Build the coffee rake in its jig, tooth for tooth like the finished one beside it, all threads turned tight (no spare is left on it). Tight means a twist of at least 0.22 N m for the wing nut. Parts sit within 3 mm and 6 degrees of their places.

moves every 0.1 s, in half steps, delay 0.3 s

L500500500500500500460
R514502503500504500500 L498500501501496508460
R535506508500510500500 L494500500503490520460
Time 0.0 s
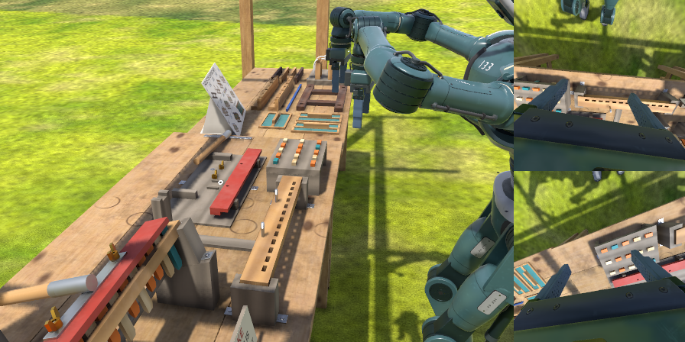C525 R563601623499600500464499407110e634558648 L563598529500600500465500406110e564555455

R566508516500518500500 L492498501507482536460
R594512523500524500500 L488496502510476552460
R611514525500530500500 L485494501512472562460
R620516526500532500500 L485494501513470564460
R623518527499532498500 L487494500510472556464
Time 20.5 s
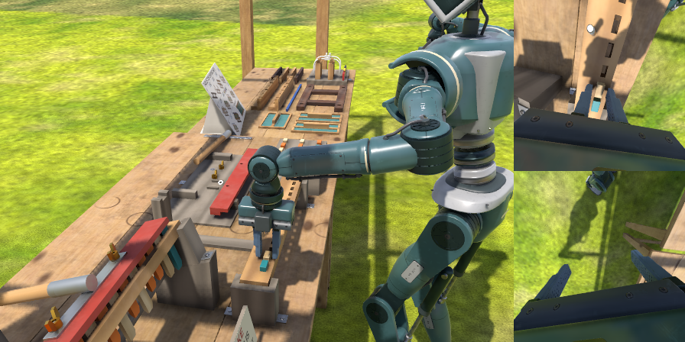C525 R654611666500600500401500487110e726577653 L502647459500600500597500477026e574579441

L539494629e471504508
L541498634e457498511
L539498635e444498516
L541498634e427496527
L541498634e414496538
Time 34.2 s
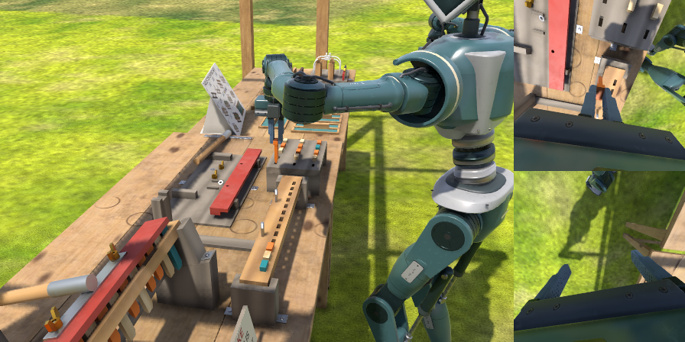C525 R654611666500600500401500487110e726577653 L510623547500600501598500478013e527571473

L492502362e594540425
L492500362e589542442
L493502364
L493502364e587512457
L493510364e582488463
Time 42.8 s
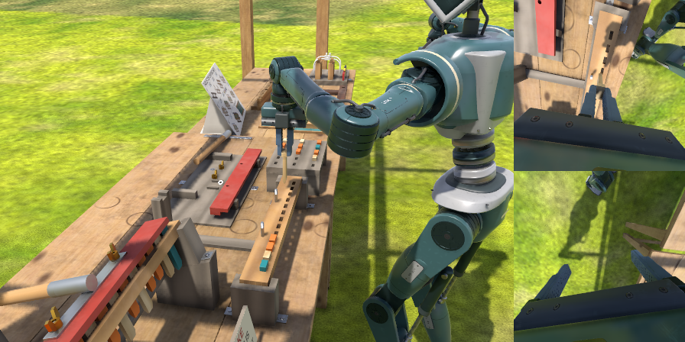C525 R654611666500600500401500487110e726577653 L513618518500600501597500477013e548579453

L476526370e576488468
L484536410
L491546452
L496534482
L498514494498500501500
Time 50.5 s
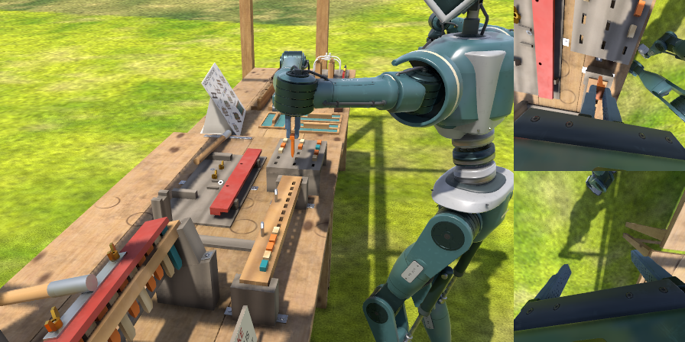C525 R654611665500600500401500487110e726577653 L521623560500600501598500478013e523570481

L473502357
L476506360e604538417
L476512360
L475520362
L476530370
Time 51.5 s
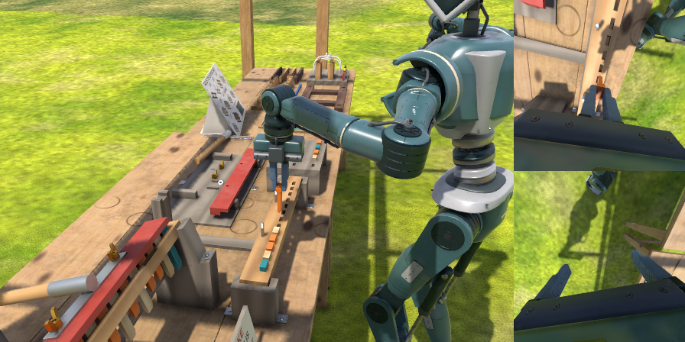C525 R655611665500600500401500487110e726577653 L510631493501600500597500478013e566584444

hold
L498504501
L499512503
L500520500501502502500
L500528500
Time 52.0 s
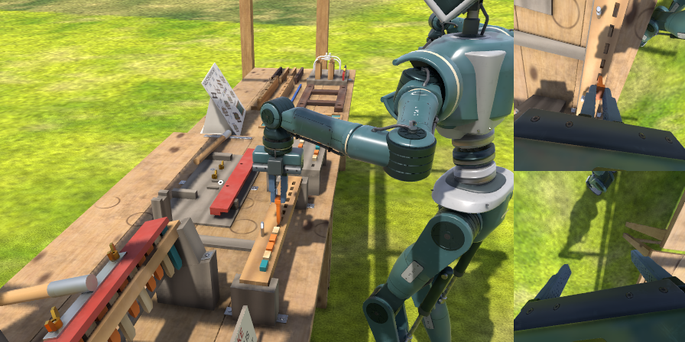C525 R654611666500600500401500487110e726577653 L509634492500600500597500478013e566584444

L500542500500500500500
L500558500e498504501
L500562500
L500552500
L500532500
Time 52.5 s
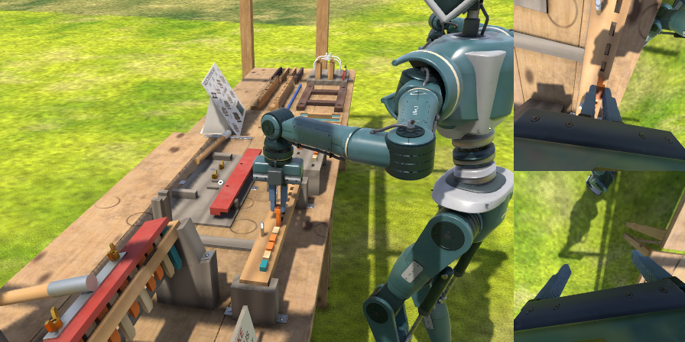C525 R654611666500600500401500487110e726577653 L509644492500600500597500477013e566583444

hold
hold
hold
L500502500500500500513
hold
hold
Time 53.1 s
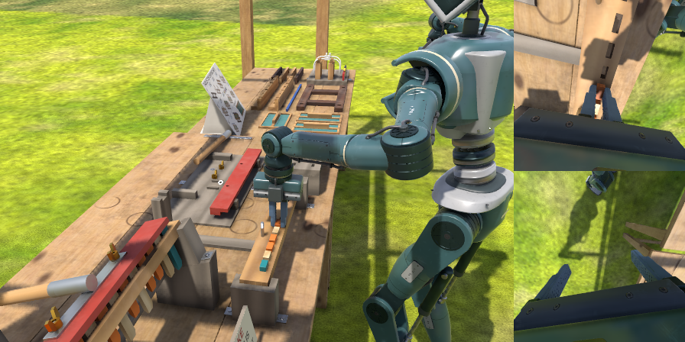C525 R655611666500600500401500487110e726577653 L509651492500600500597500477013e565583444

hold
L500486500
L500466500
L508450521e498502501
L519442557e479502508
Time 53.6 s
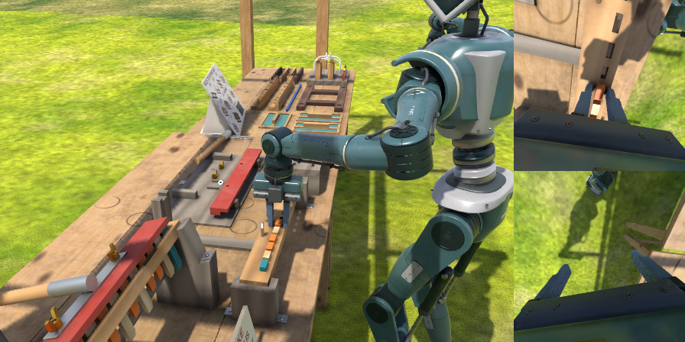C525 R654611666500600500401500487110e726577653 L509650492500600500597500477026e565583444

L528452594e452498520
L535472619e428486531
L540492632e408478546
L542498636e396474564
L542498638
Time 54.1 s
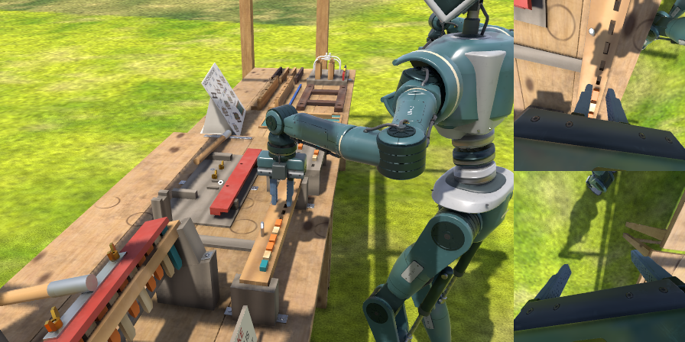C525 R654611666500600500401500487110e726577653 L513639506500600500597500477026e557582447

L544500637
L545504639
L543504640
L540504639
L543504640e438474657
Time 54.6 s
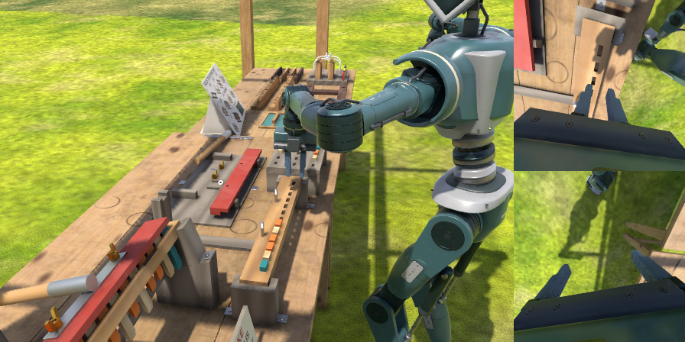C525 R654611665500600500401500487110e726577653 L525638541500600499597500477026e529573471

L542504638e458478658
L543502640e475486658
L542504638e492496652
L542506636e506504645
L534518611e514512614
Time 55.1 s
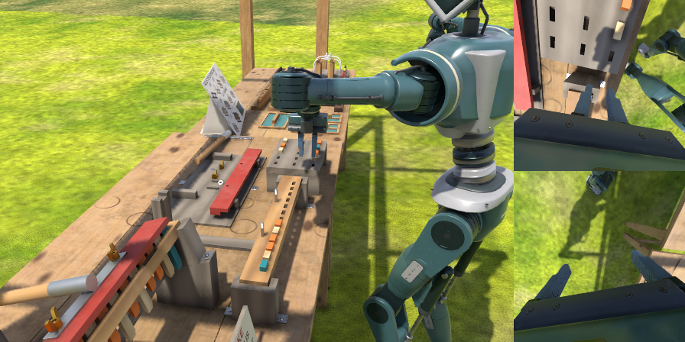C525 R654611666500600500401500487110e726577653 L537639580500600499597500477026e514568512

L522536571e514518572
Re500500500 L506538534
L500520511502498499500
hold
hold
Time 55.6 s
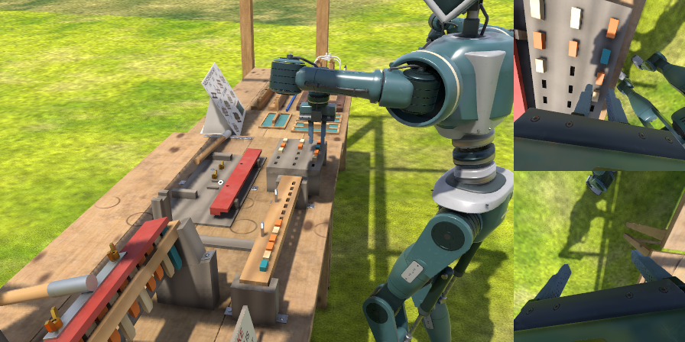C525 R655612666500600500401500487110e726578654 L545645603500600499597500477026e517570538

L498500501
L498508501
L497520499502502499500
L497528499
L497530499
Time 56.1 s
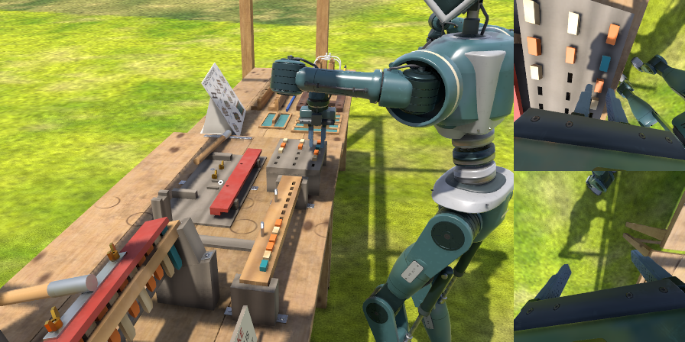C525 R654611666500600500401500487110e726577653 L545646604500600500598500478026e517570538

L500524500500500500482
L500512500
hold
hold
hold
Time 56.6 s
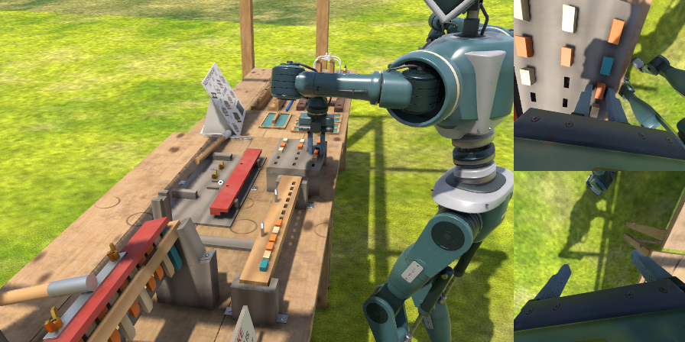C525 R654611666500600500401500487110e726577653 L544653604500600500597500477019e517574538

hold
L500490500500500500495
L500470500
L500446500
L500428500
L500418500
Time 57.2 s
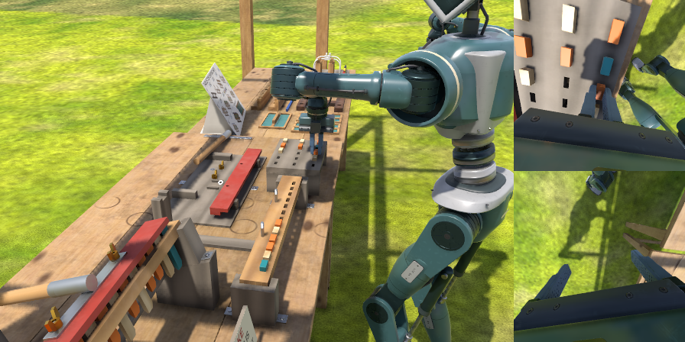C525 R654611666500600500401500487110e726577653 L544650604500600500597500477013e517573538

L500416500
L494420479
L481434443
L468456407
L461482382
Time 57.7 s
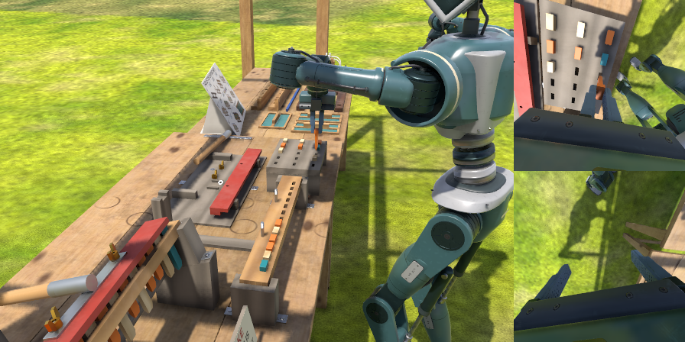C525 R655611666500600500401500487110e726577653 L544630603500600500597500477013e517563534

L459502370
L455508367
L455508365498500501500e533522353
L457508365
L457508367
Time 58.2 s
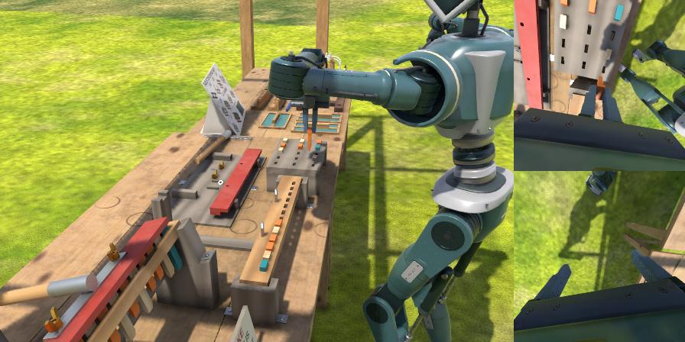C525 R654611666500600499401500487110e726577653 L533625570500600501597500477013e516565500

L457508367
L455508365
L455508365
L455508365e601546414
L458510368
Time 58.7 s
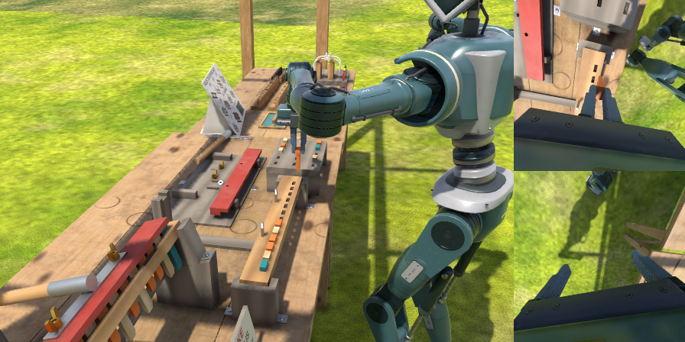C525 R654611666500600500401500487110e726577653 L523626539500600501597500477013e534574464

L464522392
L477538432
L486540469
L493522488
hold
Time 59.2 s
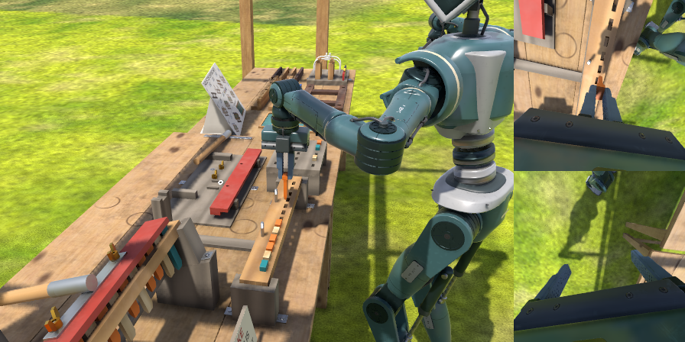C525 R655611665500600500401500487110e726577653 L514631510501600501597500477013e556583448

hold
hold
L499506503498500501500
L501512502
L500520500
L500528500
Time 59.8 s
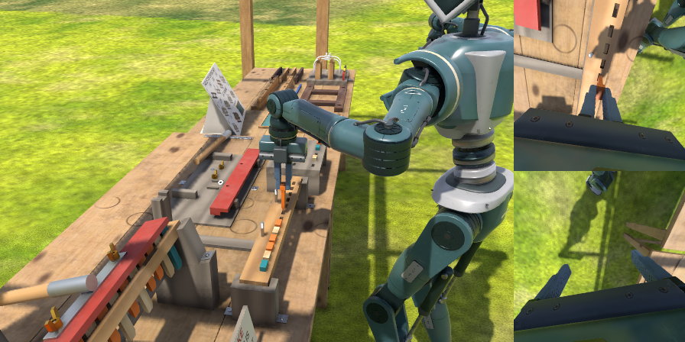C525 R654611666500600500401500487110e726577653 L513634508500600501597500477013e557583448

L500544500e500502500
L500558500e500506500
L500560500
L500552500
L500532500
